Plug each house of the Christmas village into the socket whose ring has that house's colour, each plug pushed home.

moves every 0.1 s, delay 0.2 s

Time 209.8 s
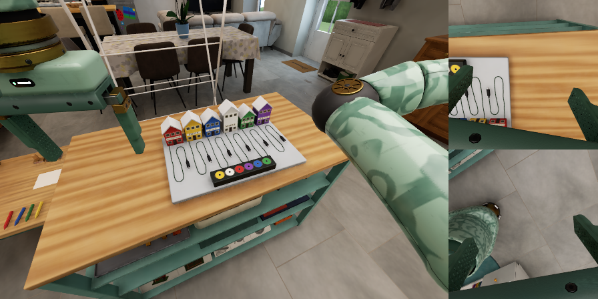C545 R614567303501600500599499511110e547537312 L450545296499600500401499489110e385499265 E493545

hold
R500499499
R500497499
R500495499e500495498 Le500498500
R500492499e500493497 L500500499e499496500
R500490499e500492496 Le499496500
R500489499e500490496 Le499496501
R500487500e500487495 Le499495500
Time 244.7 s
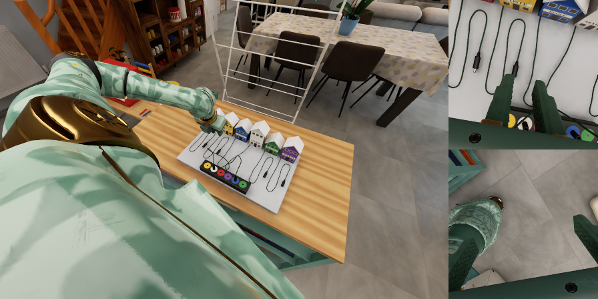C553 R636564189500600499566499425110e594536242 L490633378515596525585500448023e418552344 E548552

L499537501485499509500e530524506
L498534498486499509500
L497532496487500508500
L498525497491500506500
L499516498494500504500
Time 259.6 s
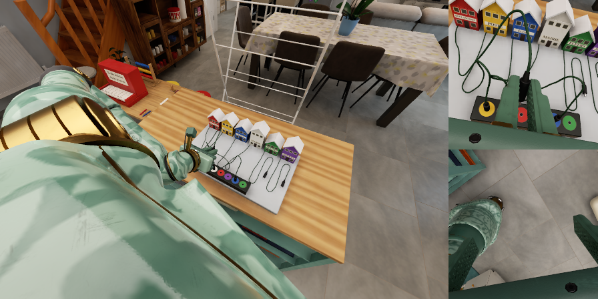C553 R636565189500600499566499425110e594536242 L488627343545551573585501447011e411561336 E548552

L503546494516500490500e514552475
L502544502515500491500e517544476
L505539509514500492500
L508529514511500493500
L508516514507500496500
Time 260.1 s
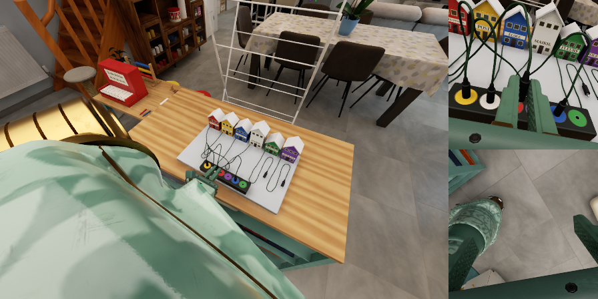C553 R636565189500600499566499425110e594536242 L491648341552518583585500447011e419587324 E548552

L506506511504499498500
L503500507502499499500
L501499503
hold
hold
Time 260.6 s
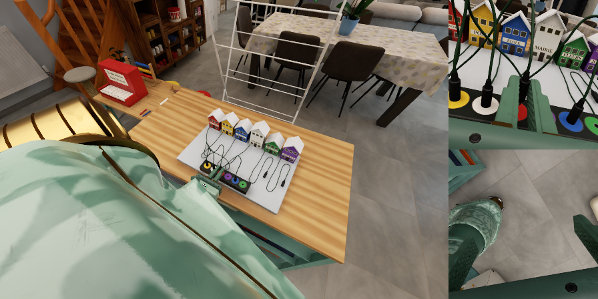C553 R636565189500600499566499425110e594536242 L494652346552509585585500447011e424592322 E548552

L499502500
L498505500
L499506500
L500506500
L500506499
L500508499
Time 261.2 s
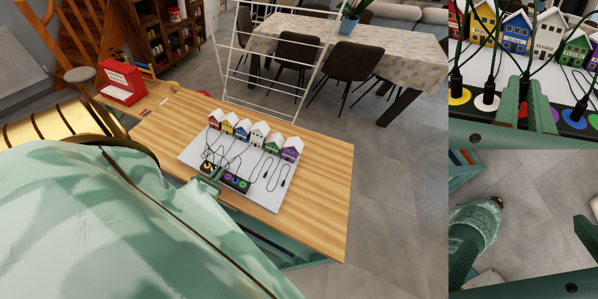C553 R636565189500600499566499425110e594536242 L494655346552509585585500447011e425593321 E548552

L500509500
L500510500
L500509500
hold
L499502500
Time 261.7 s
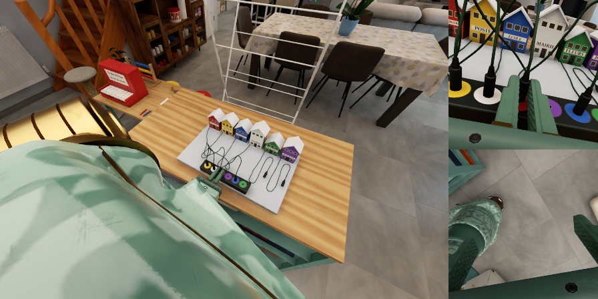C553 R636565189500600499566499425110e594536242 L494658346552507585585501447011e426596319 E548552

L499499500
hold
hold
hold
L500499500500500500512
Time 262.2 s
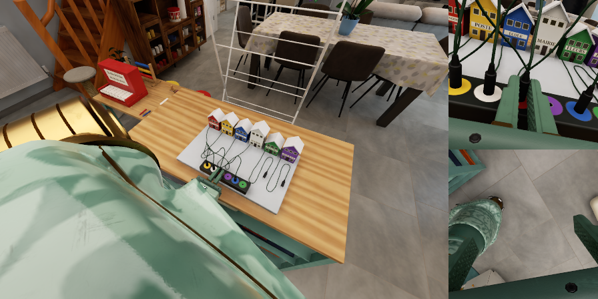C553 R636565189500600499566499425110e594536242 L494657346553509585585500447011e425595319 E548552

hold
hold
hold
L498496496498500501500
L495491491495500503500
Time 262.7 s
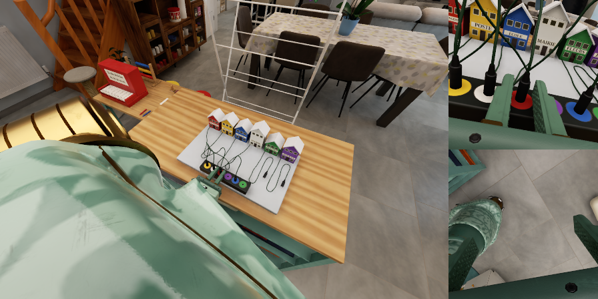C553 R636565189500600499566499425110e594536242 L494657346553509585585500447023e425595320 E548552

L492481488492500505500
L493470488488500507500
L495463491485500509500e482462524
L497459495484500509500e485458526
L502459498485500509500
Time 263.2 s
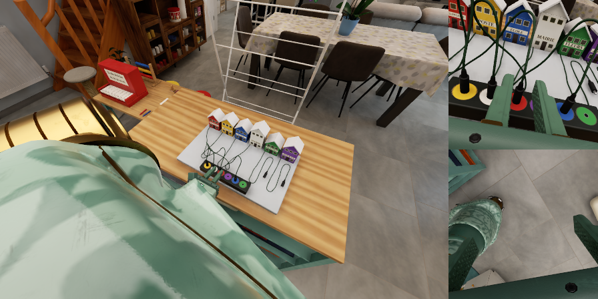C553 R636565189500600499566499425110e594536242 L491646341550530581585500448023e417582327 E548552

L510461500485501509500
L519467502485501509500
L529475504485500509500
L536485505485500509500
L540494506484500509500
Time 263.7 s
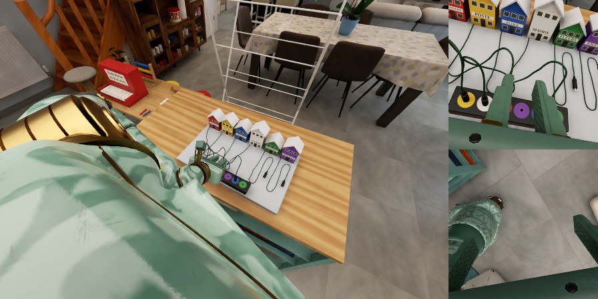C553 R636565189500600499566499425110e594536242 L498627342542560568585500448023e416568337 E548552

L541500506484500509500
L542502506484500510500
L541502506484500509500
L542502506483500509500
L541504505483500509500
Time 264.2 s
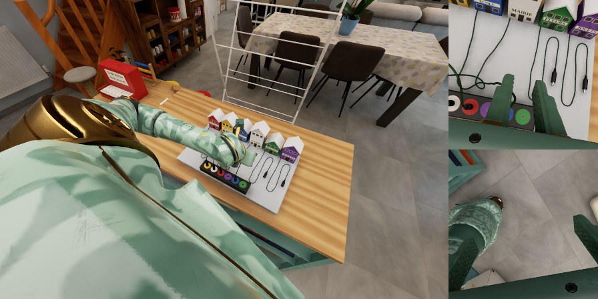C553 R636565189500600499566499425110e594536242 L520627345529583547585500448023e436576342 E548552

L540508504484500509500
L536516503484500509500
L530526502484500509500
L520535501484500509500
L509542499485500509500
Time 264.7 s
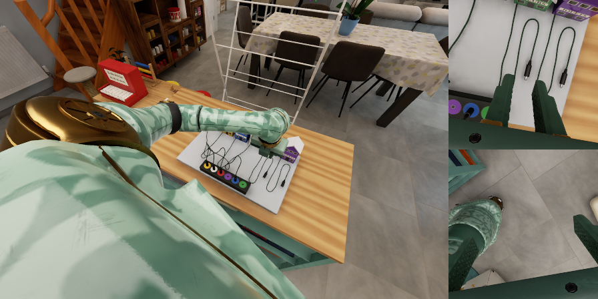C553 R636565189500600499566499425110e594536242 L541634347512597519585500448023e462581343 E548552

L502542497486500508500
L498538497487500507500
L497530497490500506500
L498519498494499504500
L499510499497500502500
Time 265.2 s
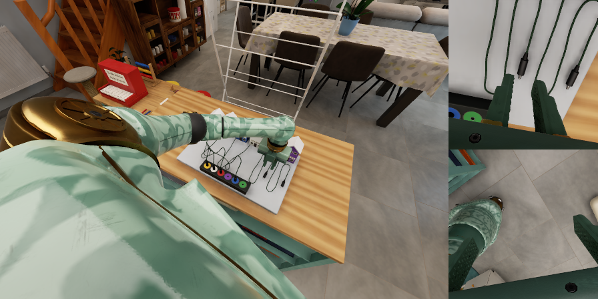C553 R636565189500600499566499425110e594536242 L543654346496600494585500448023e475585337 E548552

L499504500499500500500
hold
hold
hold
L500507500500501500500
